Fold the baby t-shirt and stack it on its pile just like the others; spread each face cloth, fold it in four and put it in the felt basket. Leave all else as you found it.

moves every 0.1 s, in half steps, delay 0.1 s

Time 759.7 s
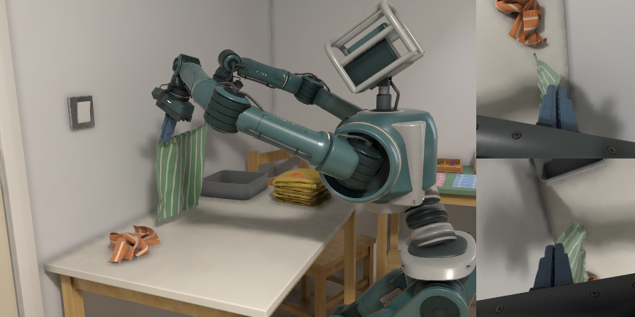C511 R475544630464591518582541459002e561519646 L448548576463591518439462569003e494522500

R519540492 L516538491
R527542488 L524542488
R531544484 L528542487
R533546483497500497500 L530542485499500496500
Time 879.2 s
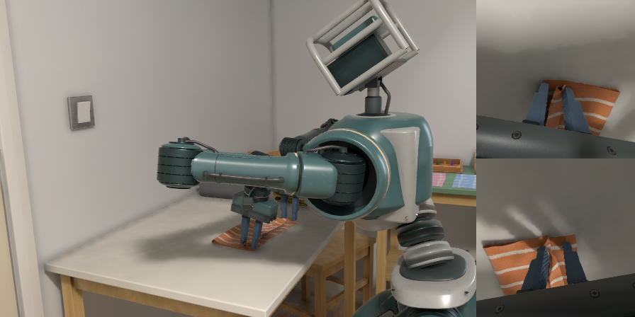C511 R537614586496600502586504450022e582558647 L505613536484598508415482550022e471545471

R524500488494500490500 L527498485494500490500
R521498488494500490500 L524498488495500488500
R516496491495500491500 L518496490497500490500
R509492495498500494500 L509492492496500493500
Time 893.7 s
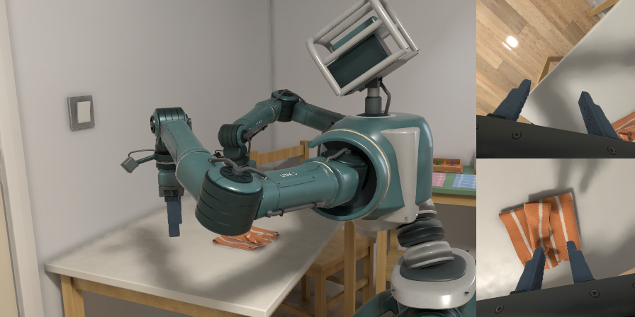C511 R503596555510598516554481582032e536529610 L466580479500600500494500600070e496548412

R520522527481498511500
R518522524484500509503
R510514515491500505500
hold
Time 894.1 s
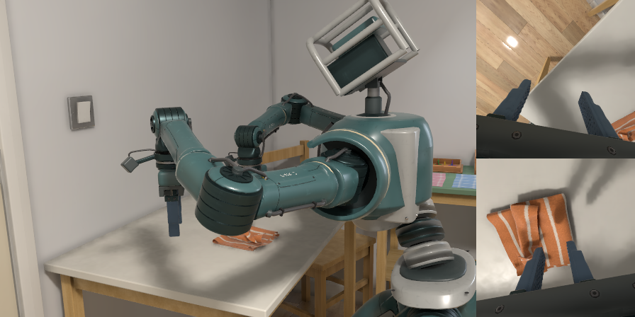C511 R508601560501600501554499584033e546534624 L466580479500600500494500600070e496548412

hold
R500500500
hold
hold
R500512500
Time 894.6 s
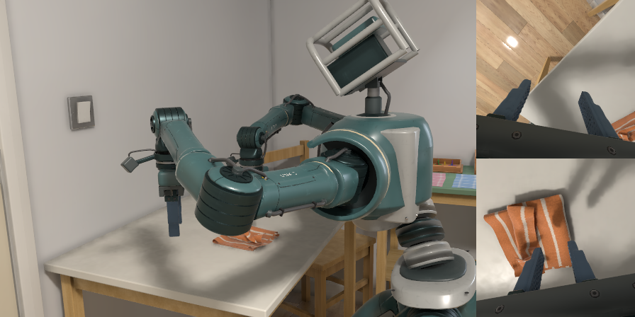C511 R508601561500600500554500584035e547534625 L466580479500600500494500600070e496547412

R501522502
R500530503
R500532503
R501530502
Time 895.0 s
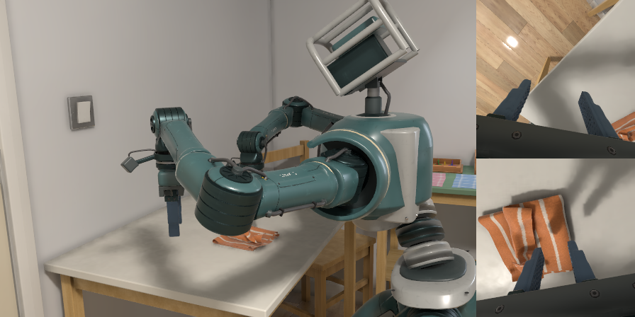C511 R508605561500600500554500584035e546536625 L466580479500600500494500600070e496547412

R501526502
hold
R500504500
R500500500
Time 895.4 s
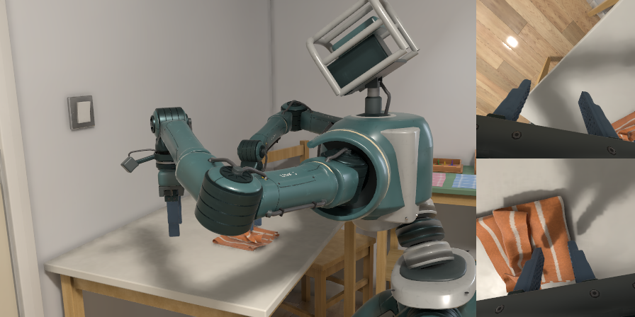C511 R508611562500600500554500584035e546539626 L466580479500600500494500600070e496547412

hold
R500502500
R500508500
R500514500
R501518502
R501518502
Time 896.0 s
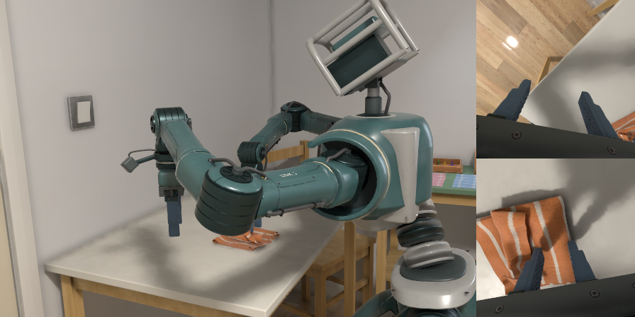C511 R508612562500600500554500584035e545540626 L466580479500600500494500600070e496547412

R502514499
R502512499500500500497
R500510500
R501510502
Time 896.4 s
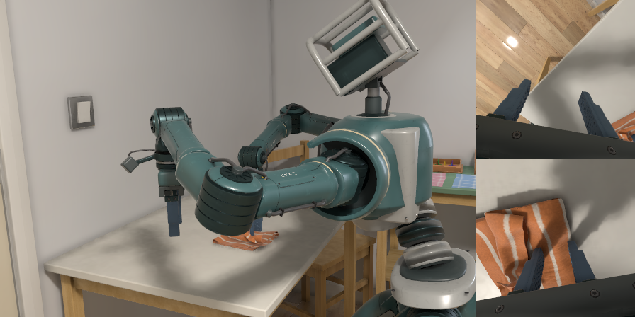C511 R508615562500600500554500584033e545541626 L466580479500600500494500600070e496547412

hold
R501508502
hold
R501506502502500499497
hold
R500506500502498499493
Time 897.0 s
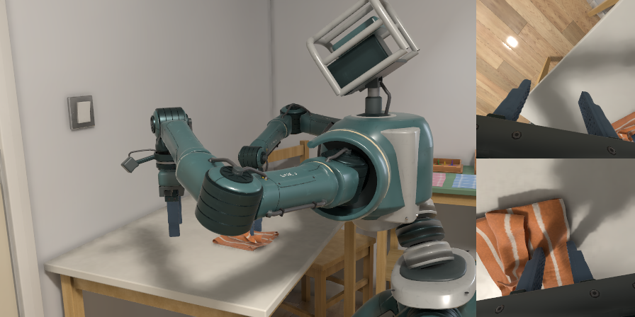C511 R508615562500600500554501584030e545542626 L466580478500600500494500600070e496548412

R499506498
R499508498500500500495
hold
R500506500502500499495
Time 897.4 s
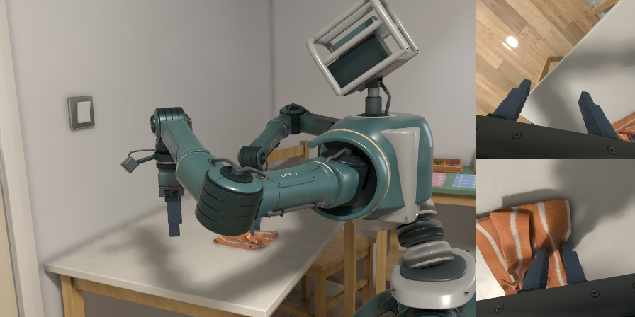C511 R508615561499600499554501584021e545542625 L466580478500600500494500600070e496547412

R499506498
R500506497502500499495
R500506497
R499506498500500500493
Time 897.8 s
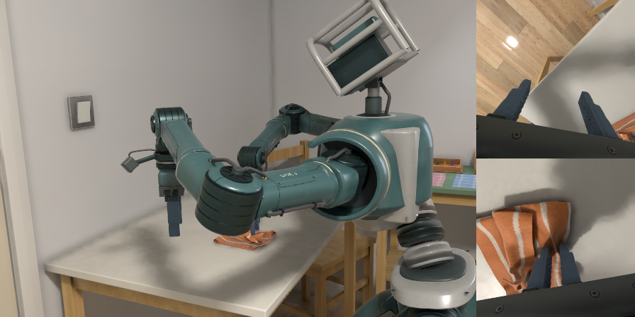C511 R508615561500600500554500584013e544541625 L466580479500600500494500600070e496548412

R499506498500500500493
R499506498
R499506498
hold
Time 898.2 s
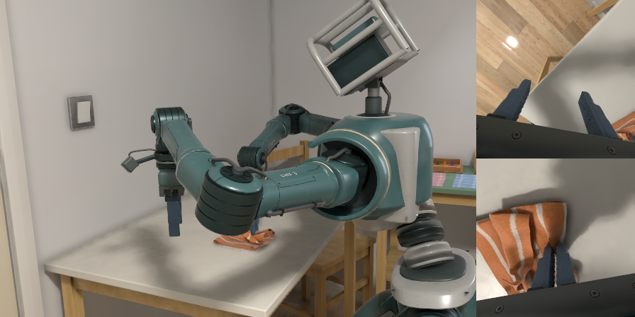C511 R508615560500600500554500584005e544541624 L466580479500600500494500600070e496547412

R499506498499500498490
hold
R500506500500500500500
hold
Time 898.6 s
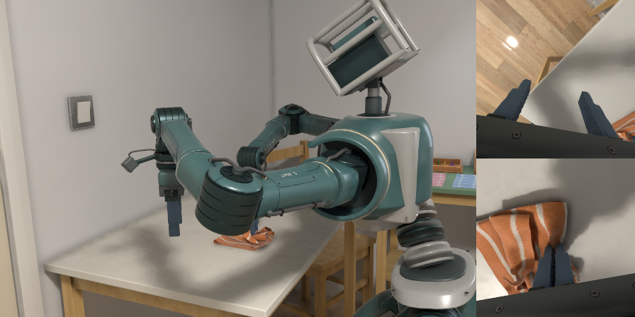C511 R508615560500600500554500584004e544542624 L466580479500600500494500600070e496547412

hold
R496492495
R494476490
R493464488
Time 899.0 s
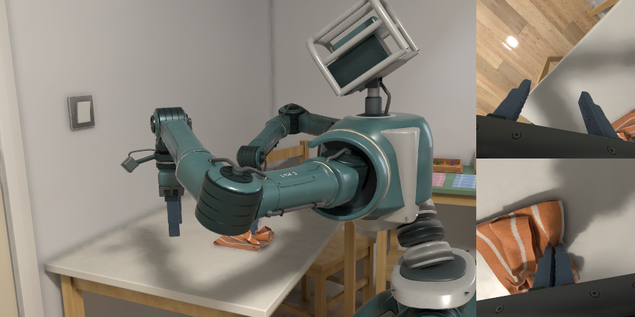C511 R507613559500600500554500584004e543541624 L466580479500600500494500600070e496548412

R494458487
R494454490
R494454490
R495450494
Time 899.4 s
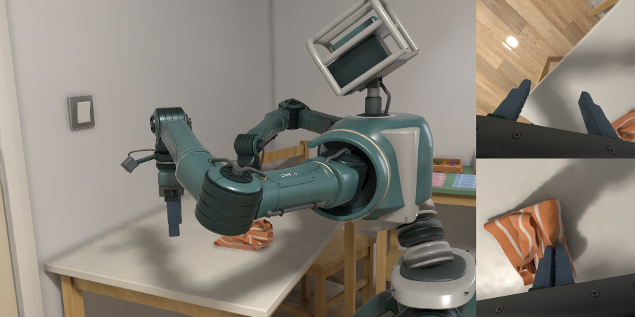C511 R506603557500600500554500584004e543536622 L466580479500600500494500600070e496547412

R495448497
R496444501
R496438501501502502500
R495434504501504502500e513462497
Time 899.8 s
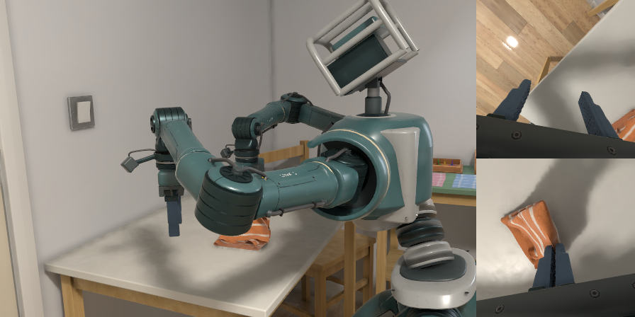C511 R505593557500600500554500584004e544532621 L466580479500600500494500600070e496547412

R495430507501506502500
R494430508500506503500
R492438509500504503500
R492448512503506503500
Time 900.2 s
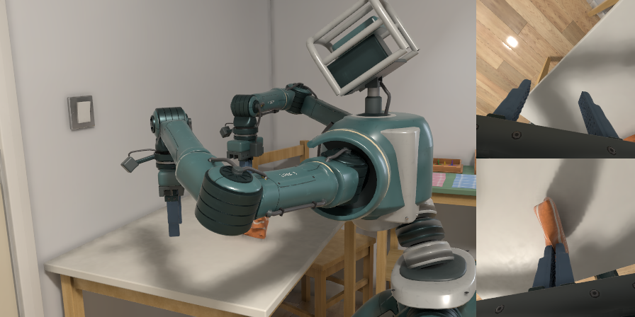C511 R504578558498600500558501582004e547525621 L466580479500600500494500600070e496547412

R490456513503508503500
R489466517501512504500
R490474522500518506500
R488476526499522508500
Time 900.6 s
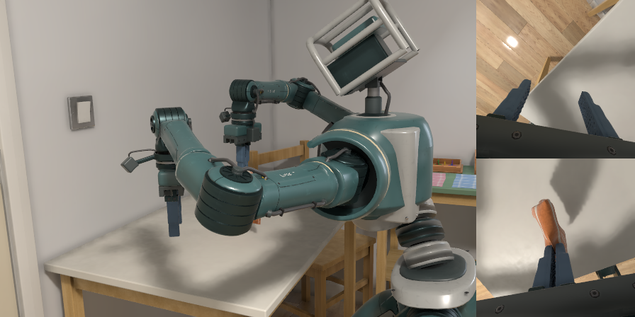C511 R501568562495600502565502576004e550520621 L466580479500600500494500600070e496547412

R487478532501522510500
R488480539501522507500
R486480546501520507500
R486482551501520507500e528490518
